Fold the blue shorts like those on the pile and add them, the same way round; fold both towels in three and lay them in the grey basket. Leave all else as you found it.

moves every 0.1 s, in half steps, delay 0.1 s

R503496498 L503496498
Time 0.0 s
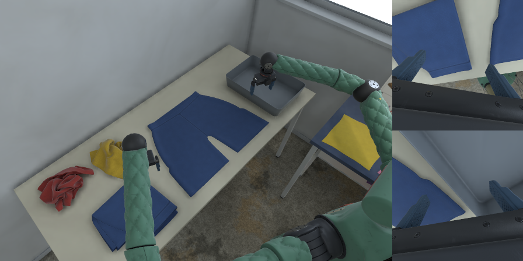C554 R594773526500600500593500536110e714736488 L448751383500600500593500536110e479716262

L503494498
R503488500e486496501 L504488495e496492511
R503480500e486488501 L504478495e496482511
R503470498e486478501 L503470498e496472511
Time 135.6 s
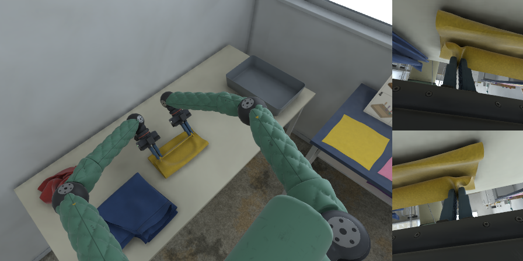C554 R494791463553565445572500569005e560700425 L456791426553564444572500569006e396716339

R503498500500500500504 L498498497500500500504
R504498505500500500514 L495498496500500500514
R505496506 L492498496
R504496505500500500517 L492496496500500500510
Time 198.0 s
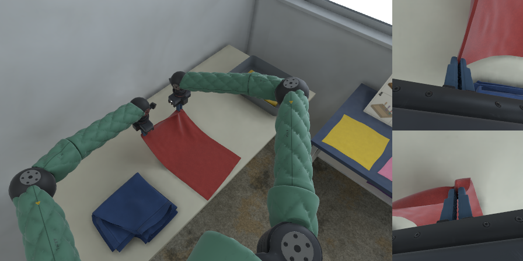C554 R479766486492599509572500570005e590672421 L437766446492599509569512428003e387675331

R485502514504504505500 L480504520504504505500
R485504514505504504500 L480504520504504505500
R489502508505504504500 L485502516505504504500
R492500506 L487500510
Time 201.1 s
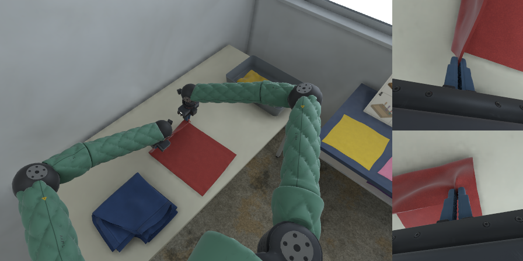C554 R490776476489599509566500575005e603676418 L452776433472593525570537439003e390671333

R530510473500498500500 L534512469507498510500
R531516472499498498500 L534514469507498510500e533512520
R531516474499498498500 L531516472507496510500e532512519
R528516474500496500500 L531516472509496508500e536512521
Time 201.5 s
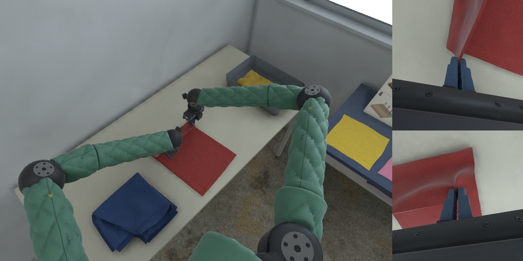C554 R497778471489599509565500576005e610676415 L459779427466589529568545442003e394671335

R528518474499498498500 L530518473509498508500e530516517
R528520474498500497500 L528520474507500510500
R526520475496500495500 L526524475507500510500
R526526475495500494500 L526528475507500510500
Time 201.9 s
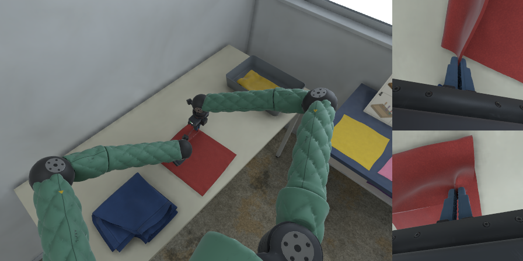C554 R503783465490599508564500577005e615677413 L466783421459585534565553446003e400672338

R525528476495500494500 L526528475507500510500
R523530478496500495500 L524530479506500508500
R522532479495500494500e485512506 L522532479506500508500
R520530480494500492500e479510508 L520532480508500507500e523548510
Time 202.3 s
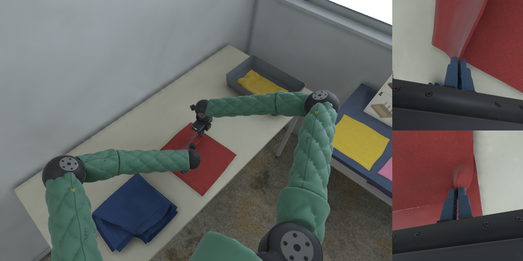C554 R509790461494600505564500577005e617680412 L472790417454580538562560449003e406676342

R514524485494500492500 L514526485506500505500e510560503
R509518488495500494500 L509520488504500505500e506552501
R502506493 L504508495e506530501
hold
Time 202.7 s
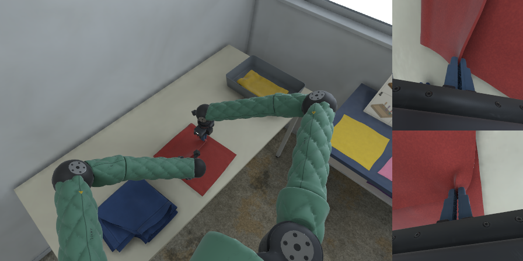C554 R512796458500600500564500577005e615680413 L475797414451577541559564451003e408685342

hold
hold
R499502498 L500498497
R497508500 L500500497
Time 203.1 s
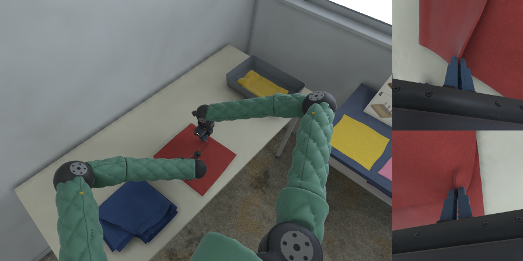C554 R512797458500600500564500577005e615681413 L475797414450576541559565451003e408686342

R494510499 L502500496
R494508499 L502500496
R496508498 L502500496
R496506498 L502500496
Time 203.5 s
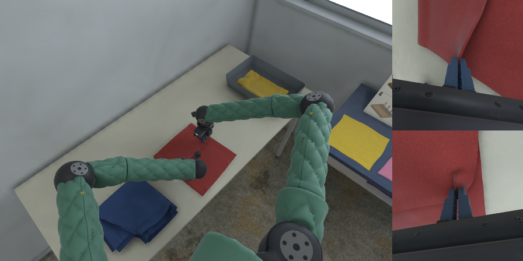C554 R511799458500600500564500577005e613682414 L476798414450576541559565451003e409686343

R498502497
hold
hold
R502498499500500500503 L499496498500500500510
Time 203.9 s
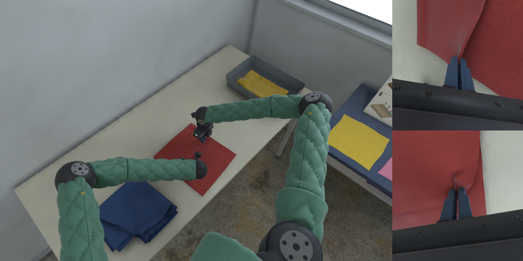C554 R511801458500600500564500577005e612682414 L476798414450576541559565451003e409687343

R503498500500500500507 L497494500500500500506
R504498502
R505498504500500500506 L497494500
R505498504 L497494500502500499505
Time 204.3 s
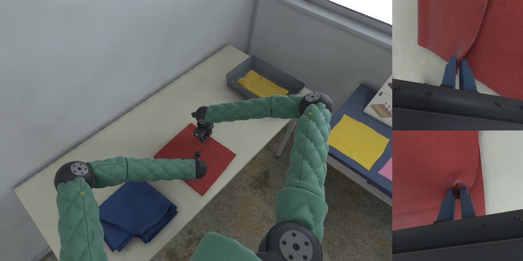C554 R511801459500600500564500577017e613683414 L476798414450576541559564451008e409686343

R504498502500500500506 L497494500502500499509
R504498502 L496494498500500500500
R505498504500500500507 L497494500500500500504
R505498504 L497494500
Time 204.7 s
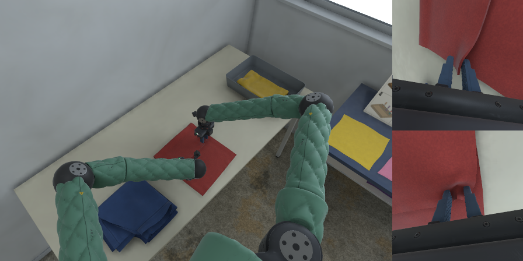C554 R512801460500600500564500577030e613683414 L475797414450576541559564451021e408686342

R505498504500500500506 L497494500500500500504
R505498504 L497494500
R504498502 L497494500
hold
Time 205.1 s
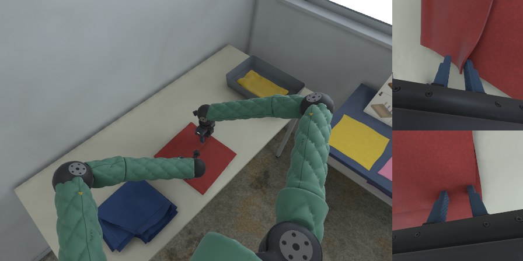C554 R513801462499600500564501577035e614683414 L475797415451577541559564451025e408686342

hold
hold
R502488499 L510492487499500498500
R502478499 L525486476498500497504
R502468499e492490503 L538480467496500495500
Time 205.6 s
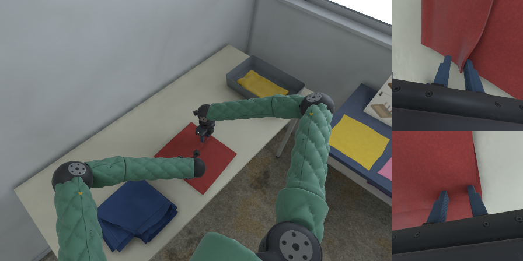C554 R514800462500600500564501577036e614683414 L475796414451577541559564451025e408685342

R502460499 L544478462495498494503
R503462498 L540478463494492489500
R510476493 L529482468493482488500
R515478486 L525482474494474485500e503522500
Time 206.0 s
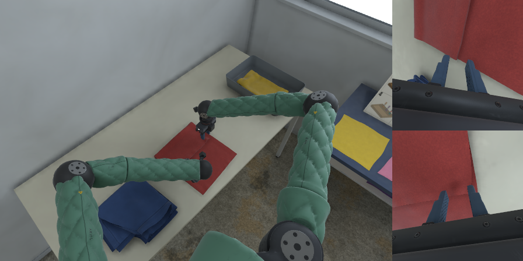C554 R514794462499600500564501577036e616680413 L484792407454581537564559450030e408685342

R523478480 L522484476495470484503e502526499
R534478472 L519482478495468484500e498528497
R539480466 L518480481492468483500
R543486460 L517482480492468483500
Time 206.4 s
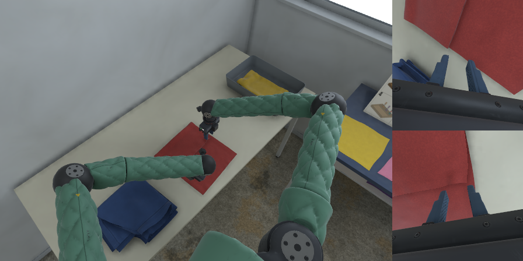C554 R519789458499600500564500577036e623678409 L489789402458587524580549464033e407689341

R544484459e536500481 L517484482495468484500
R543486460e536500481 L515488484495468484500
R544490462e534504479 L517490482494468482504
R539494466e531506482 L517492482494468482500
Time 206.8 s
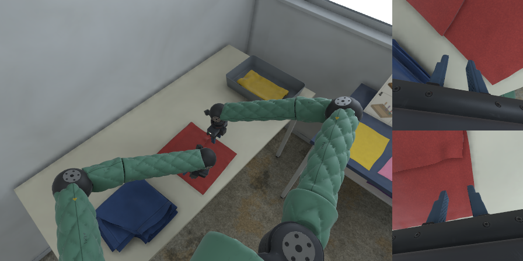C554 R529787450499600500564500577036e634678403 L492786399465593510592536483033e404694340

R532492469e524502485 L518492484495468484500
R527494472 L520498483499466488500
R525496476 L520498483503466490500
R523498478 L521500482504466489500
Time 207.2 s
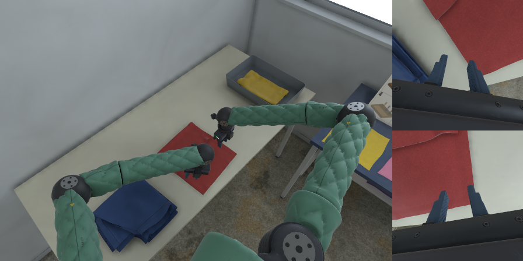C554 R536786444499600500564500577036e642678397 L496785396475597500597525505037e402701337

R522496479 L520498483504466489500
R520496480 L520498483506466491500e501526494
R520498480 L520498483506466491500e501526494
R519498478 L521498484504466489500e502532493
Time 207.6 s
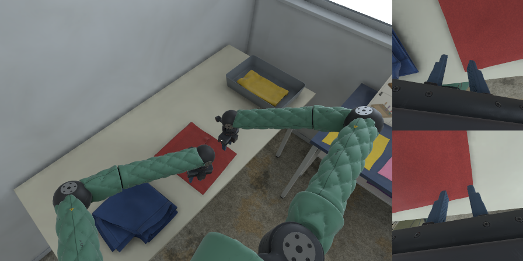C554 R541786440500600500564500577036e648679393 L501786392483598497593517531037e401707335

R518498481 L522502483504464489500e501534492
R515496484 L521502484506464491500
R515498484 L519500486506466491500
R514498485 L521502484504466489500
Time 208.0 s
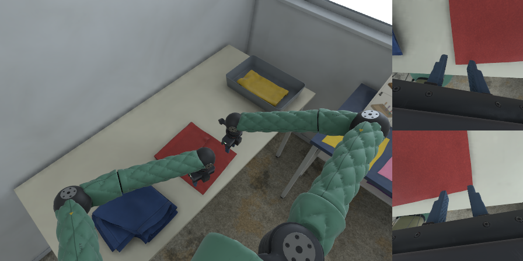C554 R545786436500600500564500577036e652680390 L506786389491600498583509556037e399713333

R512498486 L521504484504468489500
R509498488 L516502485504474492500
R506498491 L510500490504480495500
L506500495502488496500
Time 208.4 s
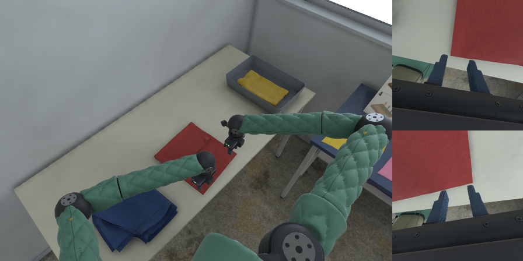C554 R548787434500600500564501577036e654681387 L510787387498600499568502574037e398720330

hold
R500496497
hold
R500498497
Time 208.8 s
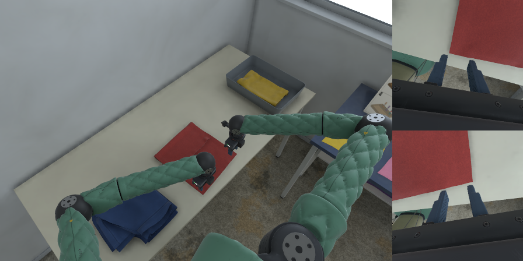C554 R548787433500600500564501577036e655681387 L511788386500600500564500577037e398721330

R500504497502498499500 L500502497
R502512499 L503512500
R501520502 L504520502e518508507
R501528502500498500500 L507526502501498502500
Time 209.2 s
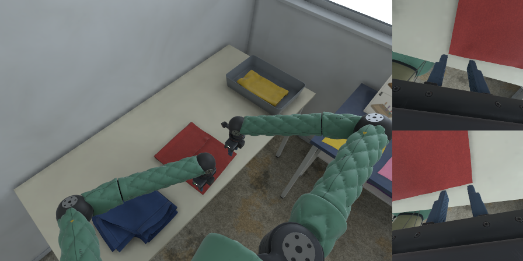C554 R548789434500600500563500577036e654681388 L511790387500600500564500577037e399722330

R503530500 L504528502
R503532498500498500500 L503530500500498500500
R500530497e472502523 L502532499
R499530498502498499500 L500532497
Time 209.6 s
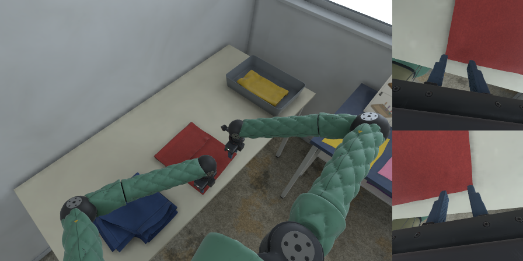C554 R549797434500600500562500578036e652682389 L512797388500600500562500578037e401725330

R499522498 L499524498
R500516497500500500500 L499516498
R500506497 L500506497
hold
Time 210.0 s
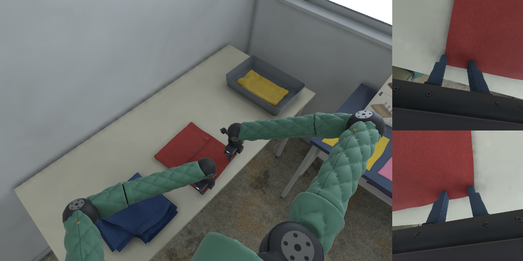C554 R549802434501600500562500579036e649682392 L512802388500600500563500578037e402728329

hold
R499500496500500500496 L502500499500500500494
R498500494500500500490 L502500499500500500490
R498500494 L503500500
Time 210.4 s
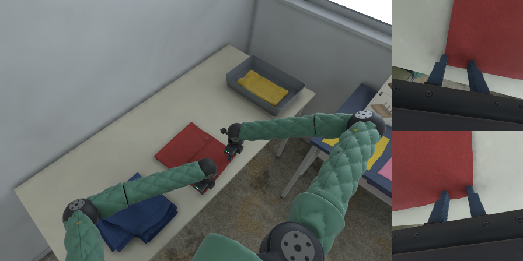C554 R549802434500600500562500579026e649682392 L512802388500600500563500578037e402728329

R498500494500500500496 L501500502500500500492
R497500492
R498500494500500500495 L500500500500500500496
R498500494 L501500502
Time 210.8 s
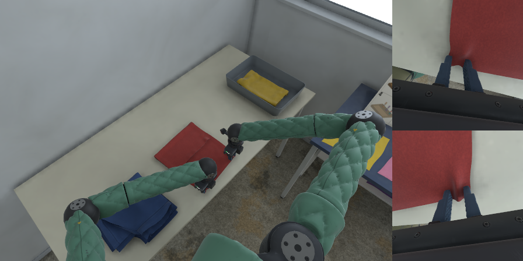C554 R548802434500600500562500579018e649682392 L513802388500600500563500578019e403728329

R498500494502500499495 L503500500500500500494
R497500492
R497500492499500498496 L502500499500500500496
L503500500
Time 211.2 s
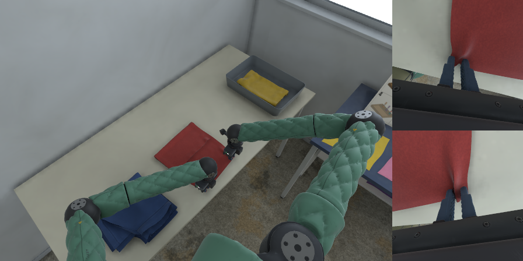C554 R548802433500600501562499579009e649683392 L513802389500600500563500578009e403728330

R498500494500500500497 L503500500500500500497
L503500500
R498500494 L503500500
R497500492 L503500500
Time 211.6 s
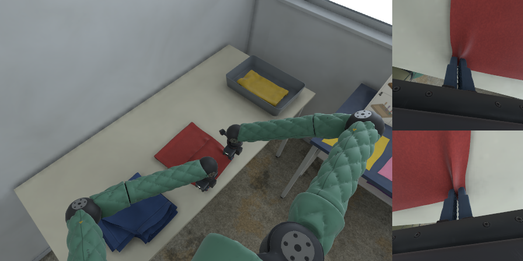C554 R547802432500600500562500579005e649683392 L514802390500600500562500578004e404728330

L503500500
R499500496500500500490
hold
hold
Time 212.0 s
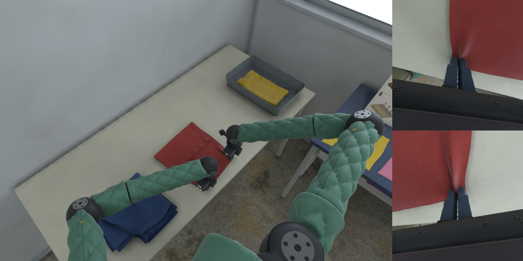C554 R547802432500600500562500579004e649683392 L514802390500600500562500578004e405728330

R498488497498500497500 L497488500499500498500
R494474499496500495500 L496474501498500497500e498490504
R491460504495500494500 L491460504495500494500e494484505
R489450506494500492500 L488450507494500492500
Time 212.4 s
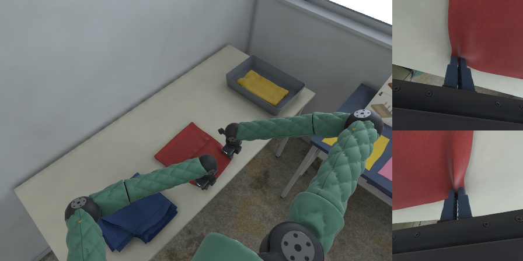C554 R546799432502600498562500579004e648682393 L514799391501600499562500578004e404727330

R486448508493500490500 L483448510493500490500
R483450510492500489500 L481452512492500489500
R478454514490500487500 L479456516490500487500
R475456516488500484500 L476458518489500486500
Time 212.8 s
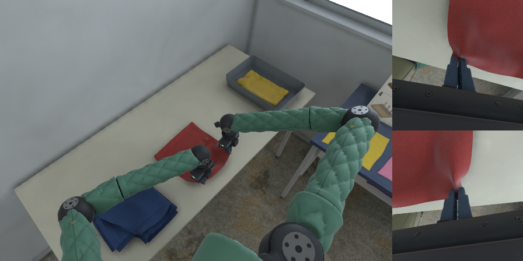C554 R543789435510599492562500579004e645680395 L510788394509599493562500578004e399724329

R473460520488502484500 L471460522488500484500
R468462521488502484500 L468462521488500484500
R468468521488500481500 L468466521488500484500
R466470525488500481500 L468470524485502484500
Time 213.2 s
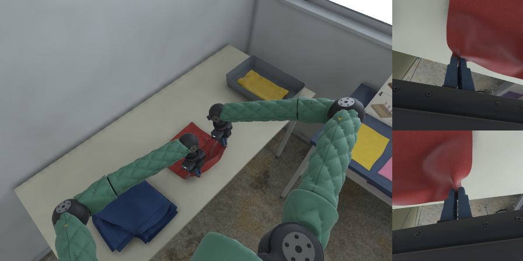C554 R537781440521596483562500578004e635678403 L504780399521597484562500578004e395724327

R466474525488500484500e416488545 L466476525486502485500e503502500
R465478526488500484500 L465478526488500484500e503502500
R464480525488500484500 L463480528488500484500
R462482526488500484500 L462484526488500484500
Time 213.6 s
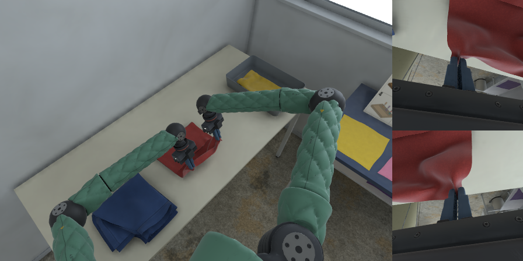C554 R529776446533591474562500578004e619675411 L496776405532591474563500578004e393725325

R463484528488500484500 L463484528488500484500
R462488526488502484500 L463488528488500484500
R462492526488502484500 L463492528488500484500
R462496526491500484500 L463496528488500487500
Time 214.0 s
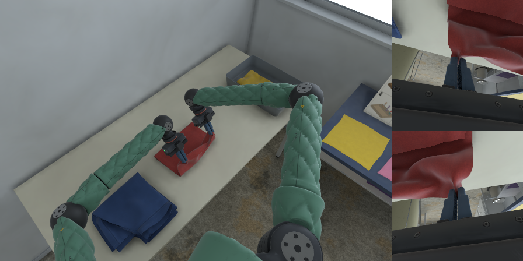C554 R521774453543583465563500578004e603675418 L488773412543583465563500578004e394727325

R463502528492500486500e398516524 L463502528489500488500
R463506528490500487500 L463508528492500489500
R463512528490500487500 L460512527492500489500
R464518525490500487500 L463516528490500487500
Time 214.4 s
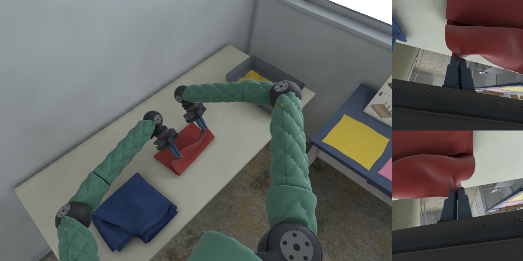C554 R512775459551575458563500578004e585676422 L479775419550576459563500578004e397728326

R466520525492500489500 L466520525492502489500
R470522523496500491500 L468524521493500490500
R470526520496500491500 L471528522494500492500
R472530519494498492500e400548497 L470532520495500494500
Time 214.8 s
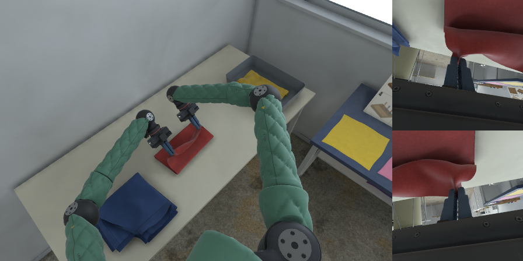C554 R505781466557568454563499577004e569683424 L472780425557568454563500577004e403730328

R472534519495500494500 L472534519496500495500
R475536516 L475536516498500497500e563490538
R484532512500500497500 L481530512499500498500
R490522507 L489518506
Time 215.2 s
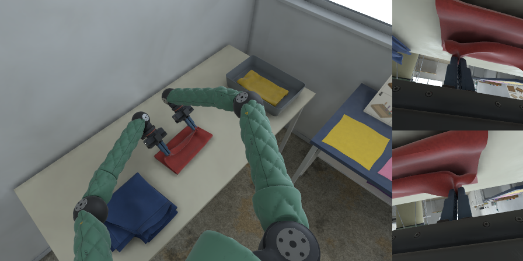C554 R499789470559564451563500577004e554690423 L466789430559564451564500577004e410731332

R496508501 L494510499
R498498497
hold
hold
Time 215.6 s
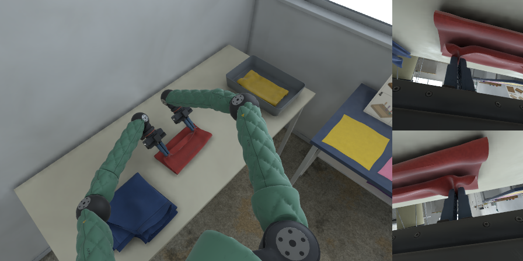C554 R498791471560564452563499577004e550693423 L465791431559565452564500577004e412731333

R497494502 L494494499
R492492506499500498500 L490492503499500498500
R490490507 L490490503
R492490506499500498500 L491488502499500498500
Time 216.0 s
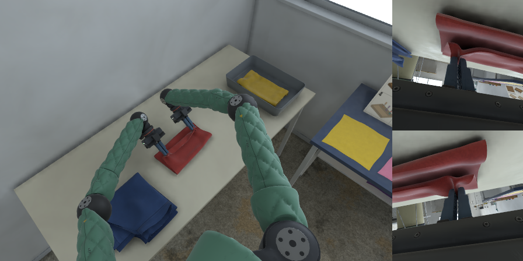C554 R497791472560564451563500577004e548694423 L464790432560564451563500577004e413730333

R492488506499500498500 L488488501499500498500
R491488504498500497500 L488488501
R491488504 L488490501499500498500
R492490506 L490490500
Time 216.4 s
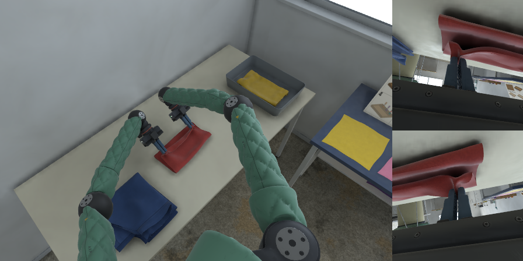C554 R495789474561562450563500577004e544695422 L461789433560563451563500577004e414728335

R497492502 L496492498
hold
hold
hold
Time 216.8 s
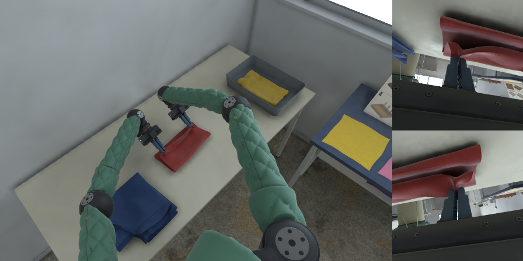C554 R494789475561562450563500577004e543695422 L460788434560562450563500577004e415727336

hold
R504498492 L506500491
R509500488 L509502488
R512502489 L509502486
R512502489 L509502486
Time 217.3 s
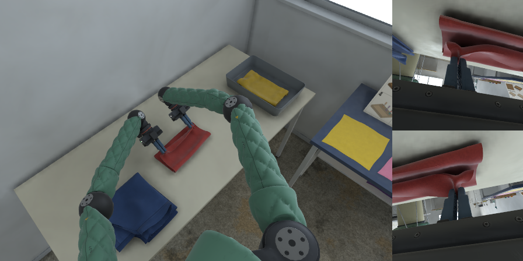C554 R495789474561562450563500577004e544695422 L461789433560562450563500577004e415728335

R512502489 L510502487499500498500
R512500489 L510502487
R512502489e476518495 L512502486
R509502488 L510502487
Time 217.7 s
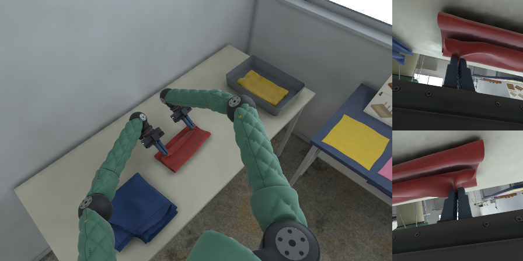C554 R498791472561562450563500577004e547695422 L464790431561562450563500577004e414730334

R506498491
hold
hold
hold
R502498499499500498510 L498498494500500500506
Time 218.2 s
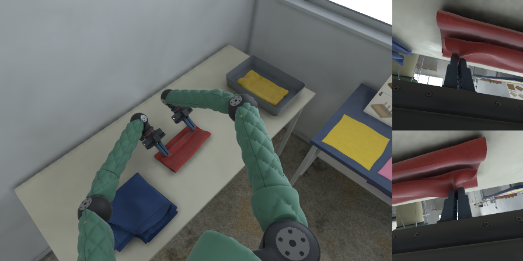C554 R499791471561562450563500577004e549694423 L465791430561562450563500577004e413731333

R502498503499500498516 L496498491501500502516
R501500504 L494500492
R501498504503500500511 L492500493500500500510
R502498503 L492500493
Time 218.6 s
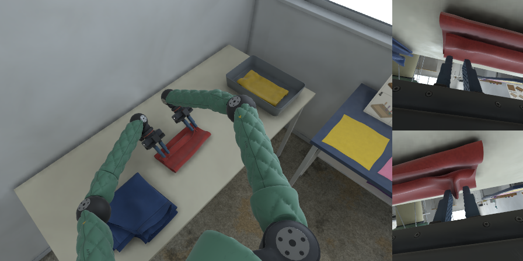C554 R499792472561561450563500577020e547695422 L464791429560562450564500577020e412732332

R502498503 L495498494
L498498494
R500496497
hold
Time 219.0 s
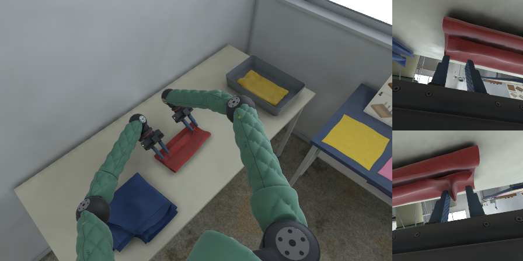C554 R499792474561562450563499577030e547696422 L463791429560562450563500577030e412732332

hold
R492496506501500502503 L490496503501500502503
R482494516502500503507 L477494510504500502507
R472492523504498505500 L468490517506500505500
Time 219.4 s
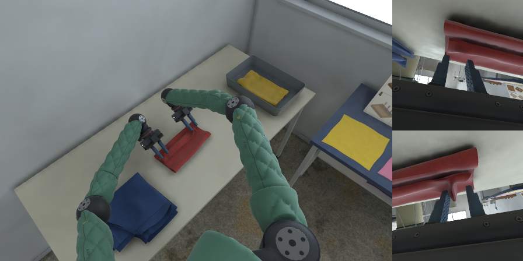C554 R498792475561562451563500577037e546696422 L461792430560563450563500577036e412732332

R469488526506500508503 L464488519506500508503
R473484520510500510500 L469484516508502511500
R485482514511500512500 L480482507511500514500
R492476509514500515500e496490501 L488476504515500516500e494472509
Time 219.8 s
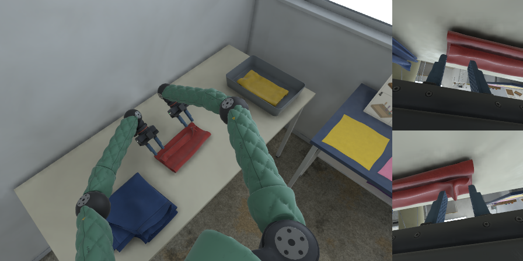C554 R492790481557569454563499577040e541696421 L454790435556569454564500577040e413727335

R494470505516500518500 L491470502516500518500
R494464505516500521500 L490464500517500520500
R494458505517500522500 L490458500517500520500
R495450504518500521500 L491452502517500520500
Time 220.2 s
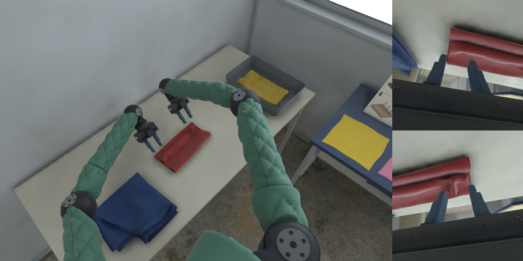C554 R491784483546580463563500578040e550688423 L452784436545581463564500577040e403722332

R497446502516500521500 L494446502517500520500
R497450502512500516500e518480501 L496450501512500516500
R497462500508500511500 L494462499508500511500
R496478498505500506500 L498482497506500505500
